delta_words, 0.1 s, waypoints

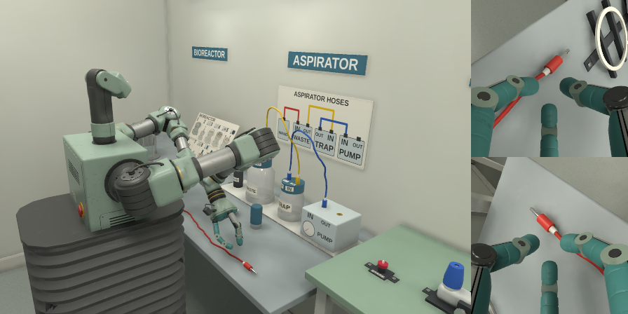R 15 622 993, 41 70 -58, -40 71 58, 26, tips 0 -20 147, 18 11 147, -18 10 147. L -264 623 1389, -41 71 57, -42 -70 58, 26, tips 0 21 147, 18 -10 147, -18 -11 147. Base. Camera 679, 1 31 95, 100 -2 0

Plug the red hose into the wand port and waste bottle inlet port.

R right 13 down 17 near 15t500500500i500500500m499500500 L left 11 down 15 away 15 open 1t500499499i500500500m500500500 B500500500
